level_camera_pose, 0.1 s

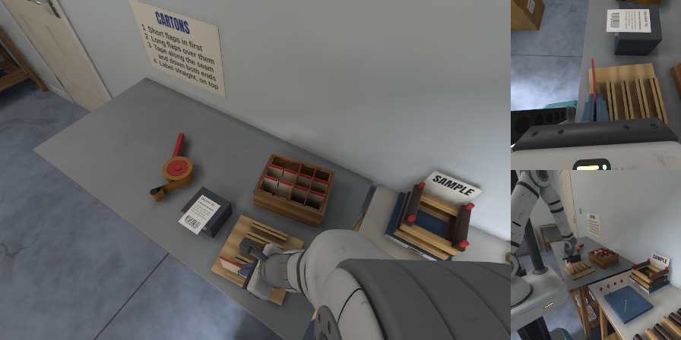R -26 674 176, -49 84 22, 42 0 91, 2. Base. Head 111 53. Camera 786, 0 80 60, 100 0 0
R494669294451584522542500591002 B500500500 E500500

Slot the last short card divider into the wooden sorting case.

R494655295451584523543500590000
